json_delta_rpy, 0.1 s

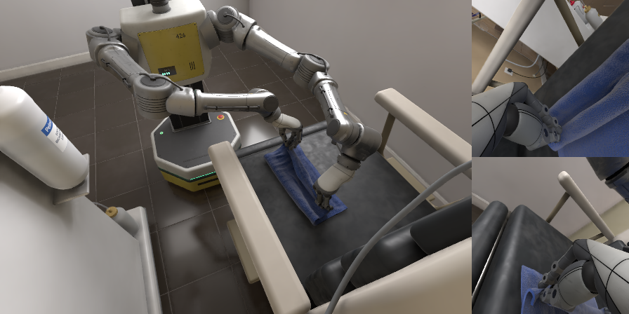R 535 332 600, 23 2 -97, 37 92 11, 0, tips 17 40 135, 27 53 135, 6 53 136, -11 51 132. L 799 324 594, 27 5 -96, -19 98 0, 0, tips 17 -45 135, 26 -51 135, 7 -56 138, -11 -51 131. Camera 1044 -33 1299, -59 16 -79, 32 94 -5

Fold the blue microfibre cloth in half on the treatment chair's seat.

{"right": {"position": {"x": -0.2, "y": 3.2, "z": -7.6}, "thumb": {"thumb_x": 0.5, "thumb_y": 2.3, "thumb_z": -2.0}}, "left": {"position": {"x": -0.3, "y": 3.9, "z": -5.8}, "thumb": {"thumb_x": -0.5, "thumb_y": 3.4, "thumb_z": 1.9}, "index": {"index_x": 0.9, "index_y": -2.1, "index_z": 0.9}, "middle": {"middle_x": -0.2, "middle_y": -1.0, "middle_z": 0.5}}}
